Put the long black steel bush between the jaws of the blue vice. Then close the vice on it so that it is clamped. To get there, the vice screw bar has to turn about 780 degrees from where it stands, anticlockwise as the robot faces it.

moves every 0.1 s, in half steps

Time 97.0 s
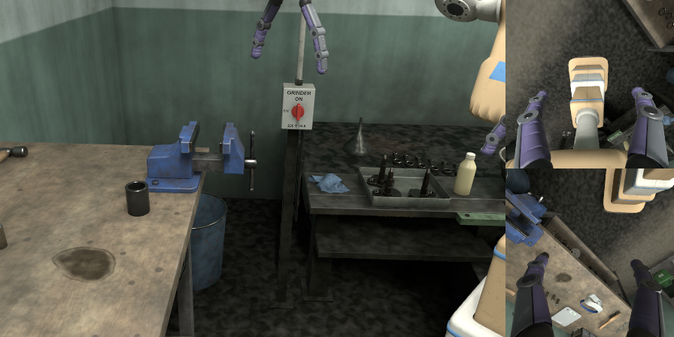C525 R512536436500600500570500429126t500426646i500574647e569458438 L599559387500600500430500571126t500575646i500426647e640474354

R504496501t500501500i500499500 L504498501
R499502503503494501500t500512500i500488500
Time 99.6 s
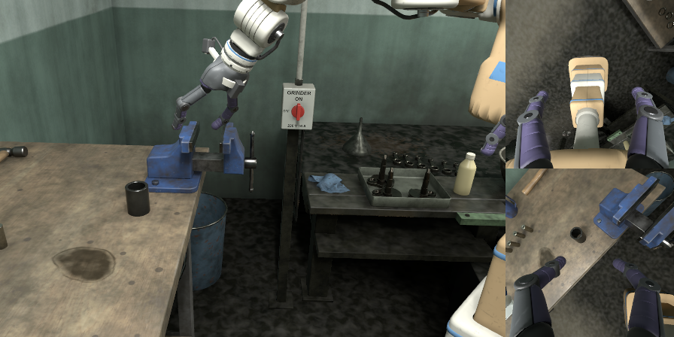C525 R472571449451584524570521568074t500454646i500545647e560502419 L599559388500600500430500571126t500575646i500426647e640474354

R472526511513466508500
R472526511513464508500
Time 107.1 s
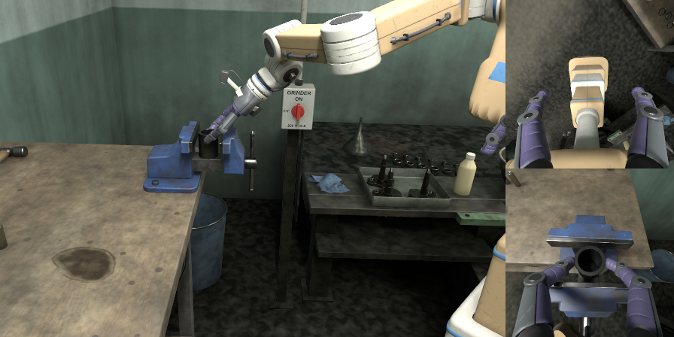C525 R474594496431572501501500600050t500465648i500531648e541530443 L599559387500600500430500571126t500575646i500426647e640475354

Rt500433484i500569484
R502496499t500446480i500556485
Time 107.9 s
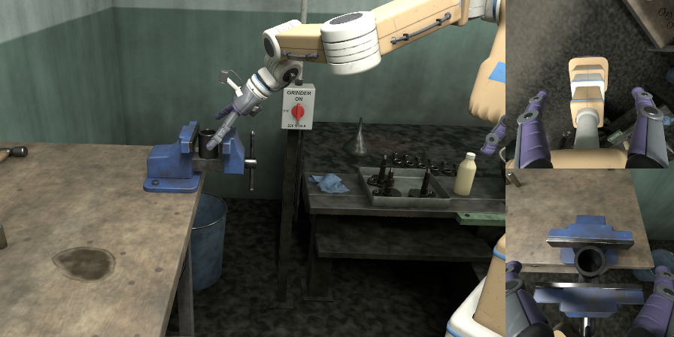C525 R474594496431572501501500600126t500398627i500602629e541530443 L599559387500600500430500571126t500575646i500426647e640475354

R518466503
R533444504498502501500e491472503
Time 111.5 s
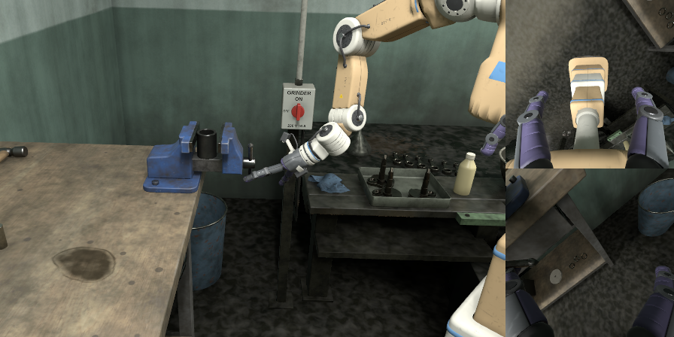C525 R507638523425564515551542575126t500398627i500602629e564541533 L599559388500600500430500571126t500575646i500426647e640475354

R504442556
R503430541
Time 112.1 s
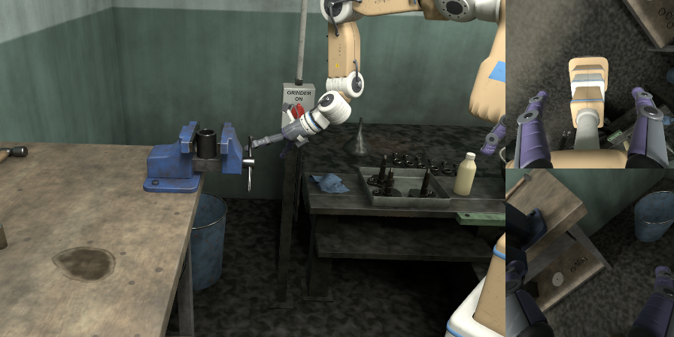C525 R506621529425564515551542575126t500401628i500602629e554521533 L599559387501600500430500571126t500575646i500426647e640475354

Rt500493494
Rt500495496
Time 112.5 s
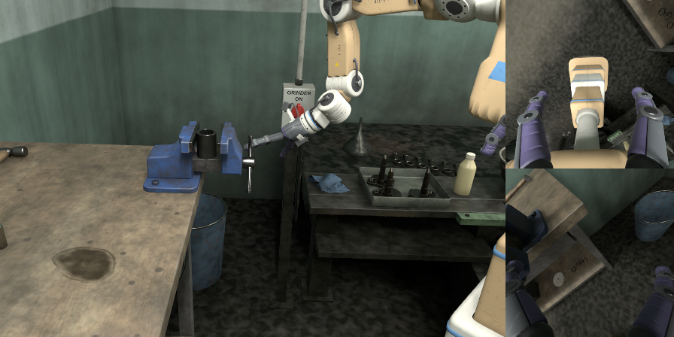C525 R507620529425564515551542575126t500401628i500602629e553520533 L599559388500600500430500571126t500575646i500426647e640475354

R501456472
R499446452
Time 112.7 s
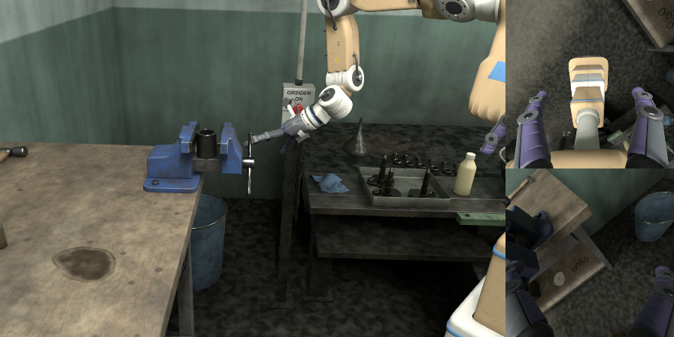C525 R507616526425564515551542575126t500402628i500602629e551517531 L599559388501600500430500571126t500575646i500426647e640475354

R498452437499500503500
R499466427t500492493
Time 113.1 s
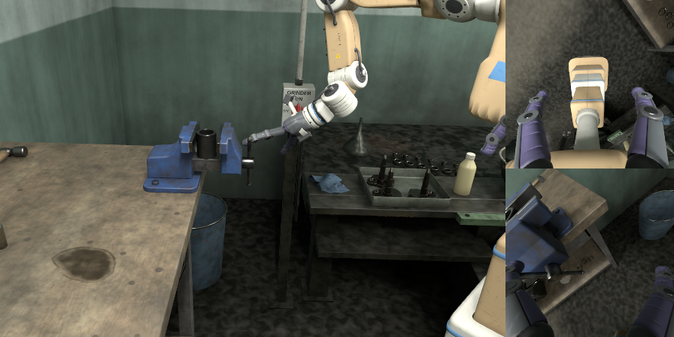C525 R506611514425564516552542574126t500401628i500602629e549515530 L599559387500600500430500571126t500575646i500426647e640475354

R502520430t500491492
R501538441t500491492
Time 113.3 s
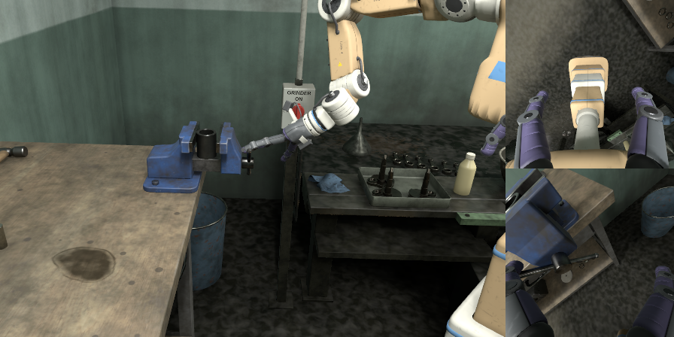C525 R506613507425564516552543574126t500400628i500602629e552522532 L599559387500600500430500571126t500575646i500426647e640475354

R503552451t500491491
R503562465
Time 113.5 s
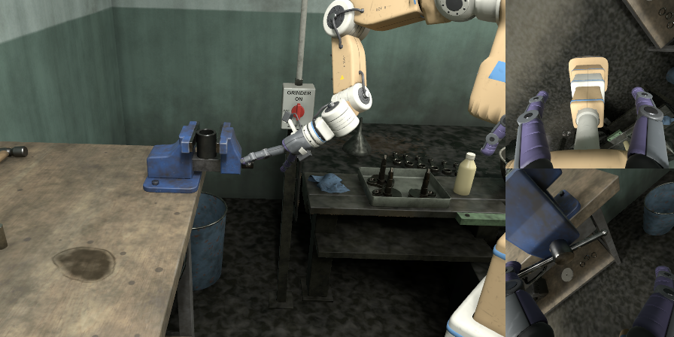C525 R505620501425564516552543574126t500397626i500602629e556532532 L599559388500600500430500571126t500575646i500426647e640475354

R506568479
R506570500t500494493
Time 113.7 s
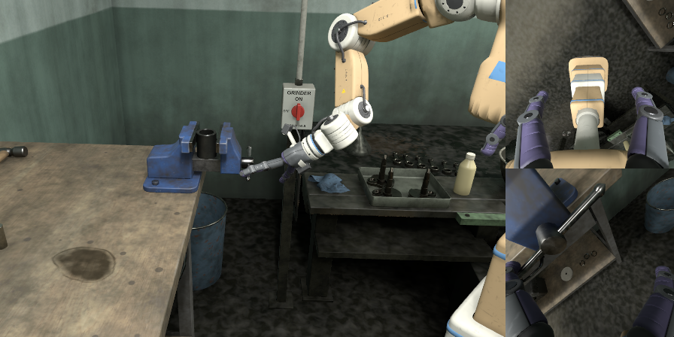C525 R505625499425564515552544574126t500398626i500602629e560540531 L599559387500600500430500571126t500575646i500426647e640475354

R506568519
R506562538
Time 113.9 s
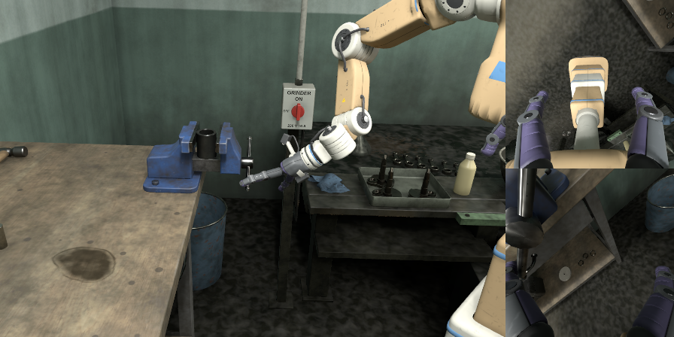C525 R505634502424564515551544574126t500398626i500602629e563545530 L599559387500600500430500571126t500575646i500426647e640475354

R507552553t500494493
R507538565
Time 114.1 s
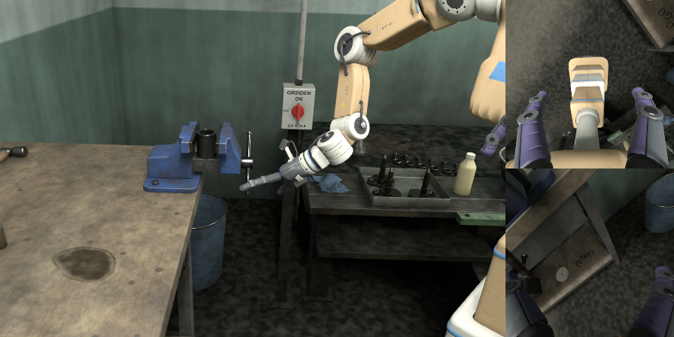C525 R505639507424564515551543574126t500398626i500602629e564547529 L599559387500600500430500571126t500575646i500426647e640475354

R508522575
R507500578
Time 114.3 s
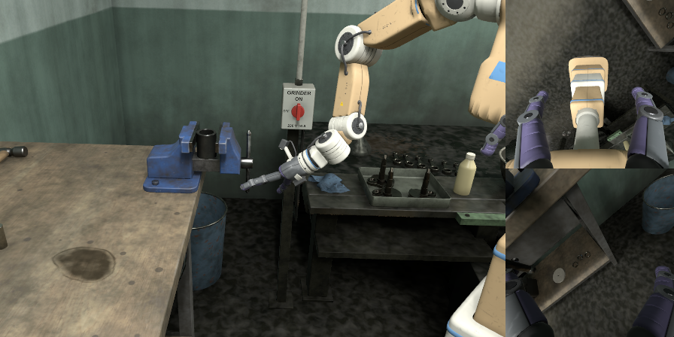C525 R505641514424564515551543575126t500399626i500602629e565546530 L599559387500600500430500571126t500575646i500426647e640475354

R507482578
R504464568
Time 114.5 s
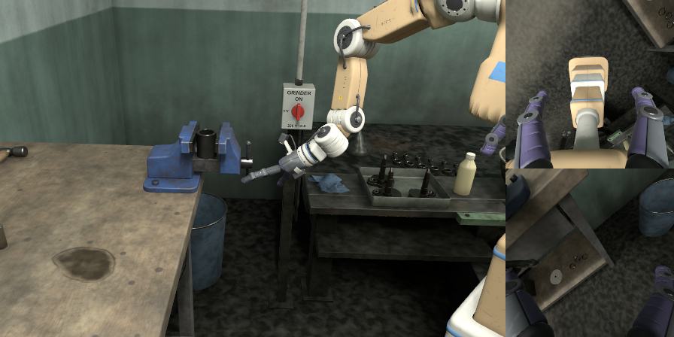C525 R505640520425564515551542575126t500399626i500602629e564542532 L599559388501600500430500571126t500575646i500426647e640475354

R502450558
R502436544
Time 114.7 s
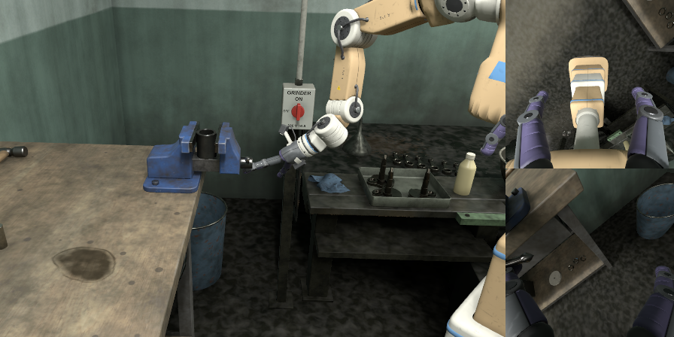C525 R505635526425564515551541576126t500399626i500602629e562536534 L599559388500600500430500571126t500575646i500426647e640475354

R499426530
R499422509t500492493
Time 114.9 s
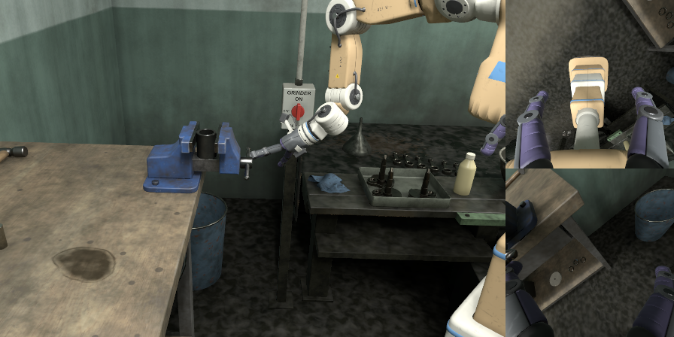C525 R506627530425564515550541576126t500399626i500602629e558528535 L599559388501600500430500571126t500575646i500426647e640475354

R497422491
R497426472t500492492
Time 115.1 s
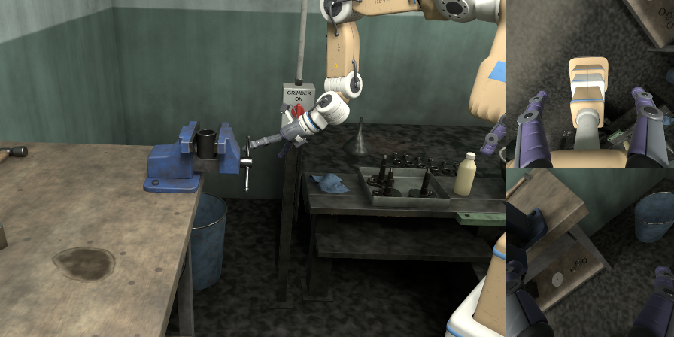C525 R505621529425564515551541576126t500399627i500602629e554521533 L599559388501600500430500571126t500575646i500426647e640475354

R498434456
R498448442
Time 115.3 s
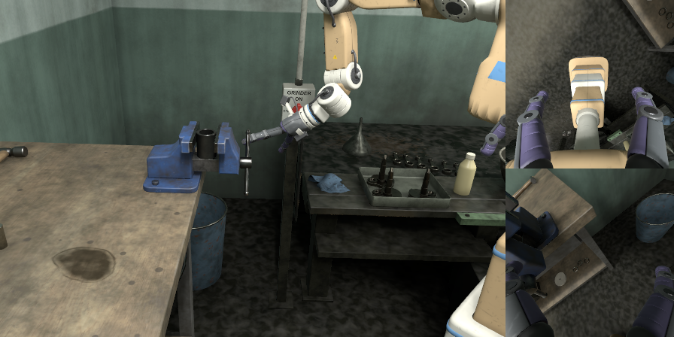C525 R505614524425564516551541575126t500400627i500602629e550515530 L599559388501600500430500571126t500575646i500426647e640475354

R500462430
R500480424
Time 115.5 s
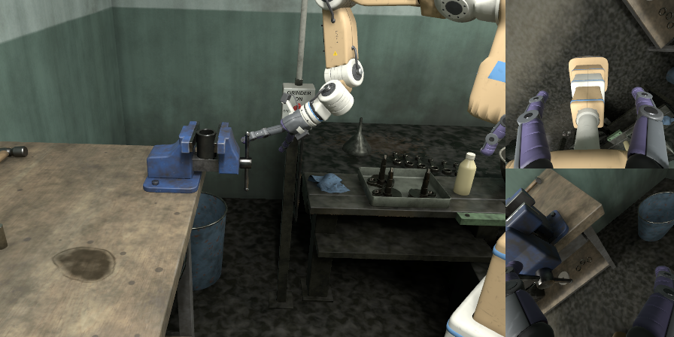C525 R505611516425564516551542575126t500400627i500602629e548513529 L599559388501600500430500571126t500575646i500426647e640475354

R500496429
R501506445t500491492
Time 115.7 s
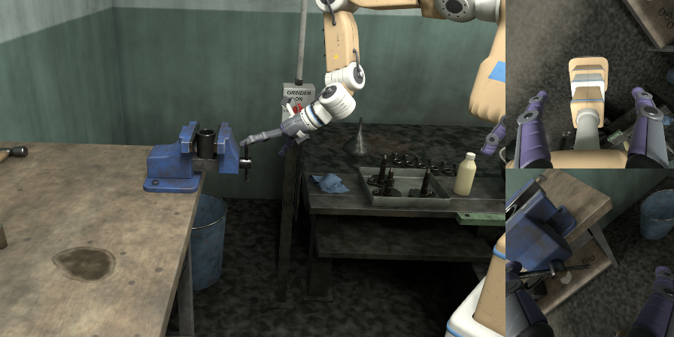C525 R504611509425564516552543574126t500399626i500602629e549516530 L599559387500600500430500571126t500575646i500426647e640475354

R503508463
R504508473
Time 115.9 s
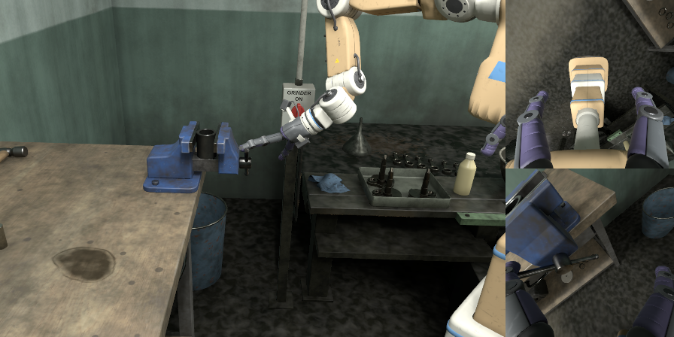C525 R504613506425564516552543574126t500397626i500602629e551520531 L599559387500600500430500571126t500575646i500426647e640475354

R504510480
R505512477t500493493
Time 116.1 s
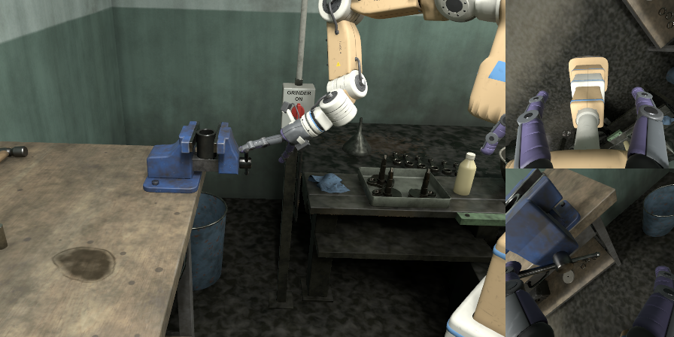C525 R504613506424564515552545572126t500398626i500602629e552522532 L600559388500600500430500571126t500575646i500426647e640475354

R505514475t500493493
R505512477t500494493
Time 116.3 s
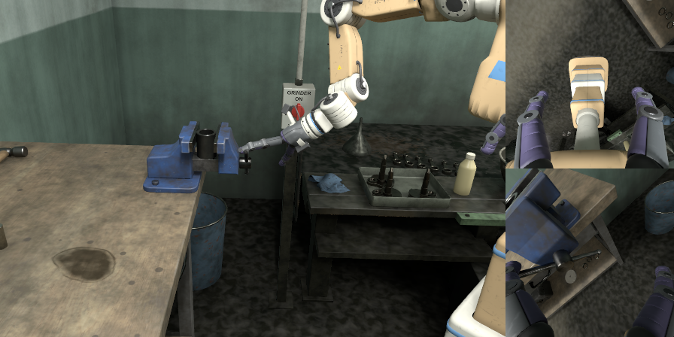C525 R504614505424563514553547571126t500398627i500602629e554525532 L600559388500600500430500571126t500575646i500426647e640475354

hold
hold
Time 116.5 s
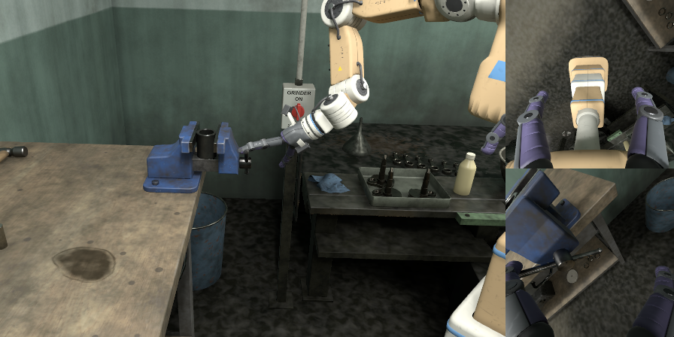C525 R504615504424563514553549569126t500399627i500602629e554526532 L600559388500600500430500571126t500575646i500426647e640475354

hold
R504496494
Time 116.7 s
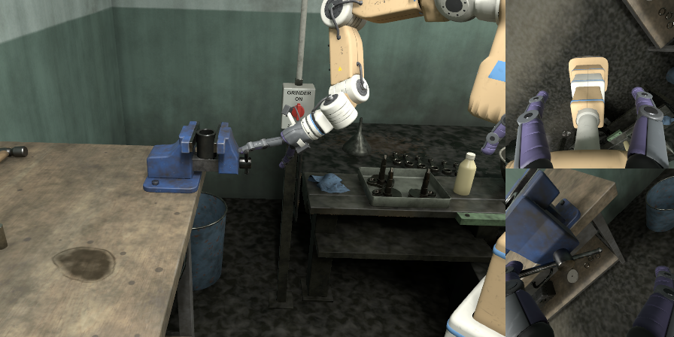C525 R504615504424563513553549569126t500400627i500602629e554526532 L600559388500600500430500571126t500575646i500426647e640475353

R506488506
R514480518
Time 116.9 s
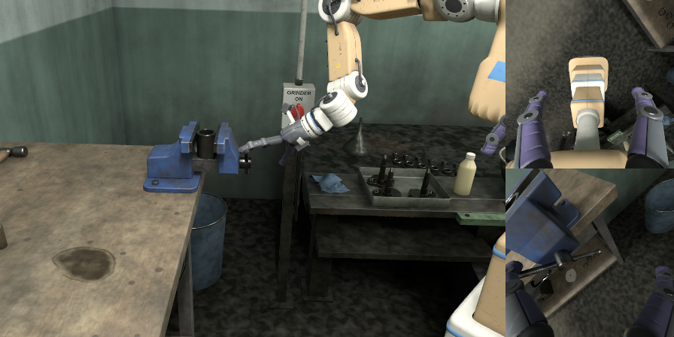C525 R504613505425564514552546572126t500399627i500602629e553523532 L599559387501600500430500571126t500575646i500426647e641475353

R530478528
R557484525t500494493
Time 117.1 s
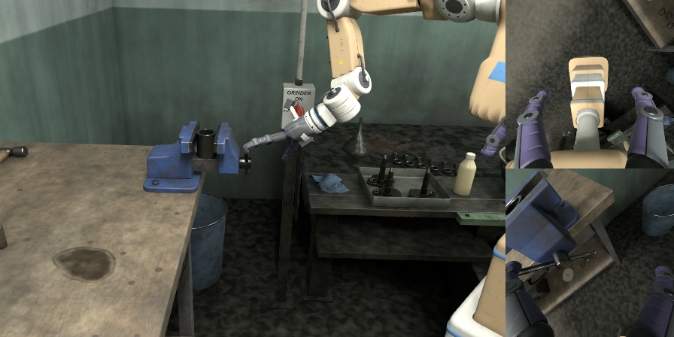C525 R508611507425564515552544574126t500398626i500602629e552520531 L599559387501600500430500571126t500575646i500426647e641475354

R578490519t500498498
R575496511503498501500t500499499 L505496503
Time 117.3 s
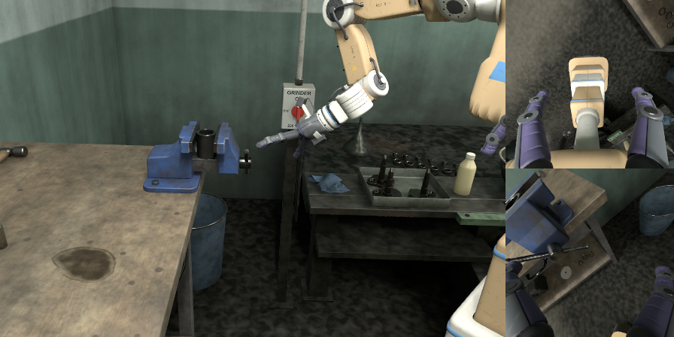C525 R514611508425565514551543574126t500399626i500602629e556525534 L599559388501600500430500571126t500575646i500426647e640475354

R559496508t500499500e559554525
R533496504e545530521
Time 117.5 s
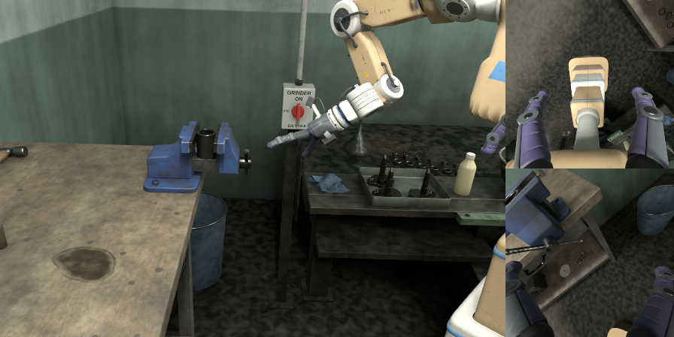C525 R521611510425565514551543575126t500398626i500602629e561530536 L600559388501600500430500571126t500575646i500426647e640474354

R514496504
hold
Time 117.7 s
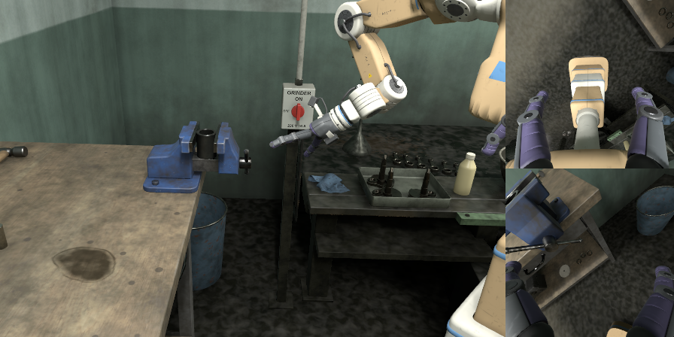C525 R522611510425564514551543575126t500398626i500602629e564532538 L600559387501600500430500571126t500575646i500426647e640475354

L503498501
hold
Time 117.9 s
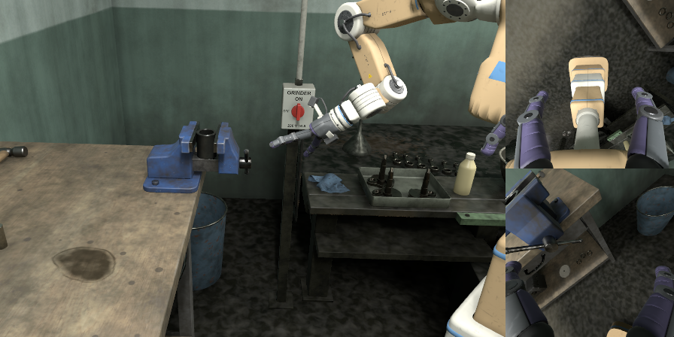C525 R522611510425564515551543575126t500398626i500602629e564532538 L599559387501600500430500571126t500575646i500426647e640475354

hold
hold
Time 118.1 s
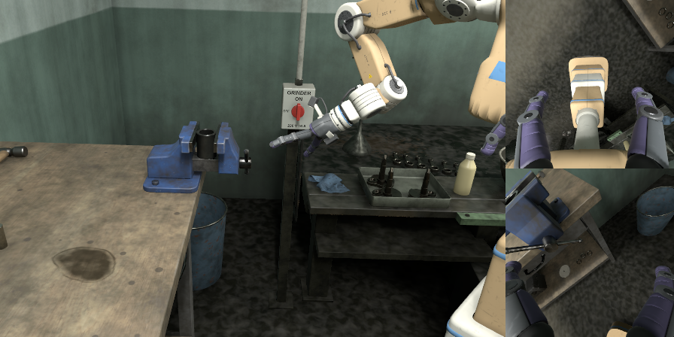C525 R522611510425564515551543575126t500398626i500602629e564532538 L599559388500600500430500571126t500575646i500426647e640475354

hold
hold
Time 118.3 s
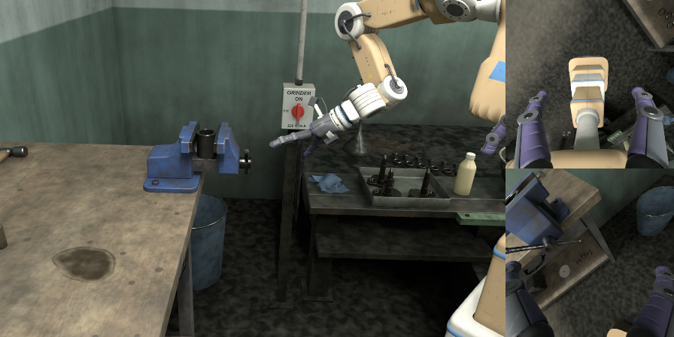C525 R522611510425564515551543575126t500398626i500602629e564532538 L599559388500600500430500571126t500575646i500426647e640475354

hold
hold
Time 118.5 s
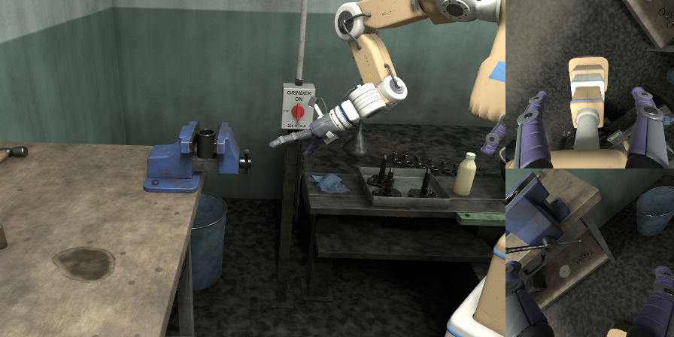C525 R522611510425564515551543575126t500398626i500602629e564532538 L599559388500600500430500571126t500575646i500426647e640475354

hold
hold
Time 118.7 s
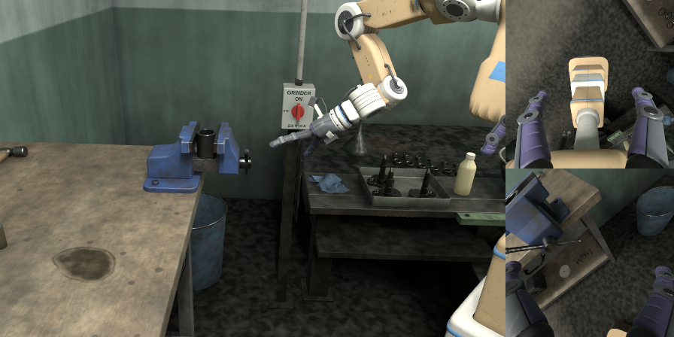C525 R522611510425564515551543575126t500398626i500602629e564532538 L599559388500600500430500571126t500575646i500426647e640475354

done
